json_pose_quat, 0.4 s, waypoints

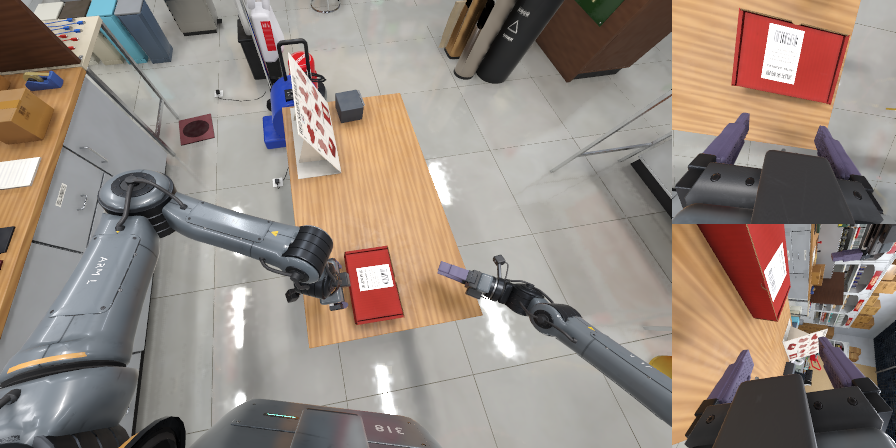R 377 -313 955, 37 88 -31, -9 37 93, 94. L 288 4 1011, 6 -23 -97, -97 -26 0, 94. Base. Head 6 69. Camera 216 6 1672, 36 4 -93, 10 -100 0
{"right": {"position": [0.377, -0.313, 0.955], "rotation": [0.180, 0.067, 0.806, 0.559], "gripper": 0.094}, "left": {"position": [0.288, 0.004, 1.011], "rotation": [0.074, 0.787, -0.606, 0.095], "gripper": 0.094}, "base": [0.000, 0.000, 0.000], "head": [0.099, 1.200]}

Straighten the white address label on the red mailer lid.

{"done": true}
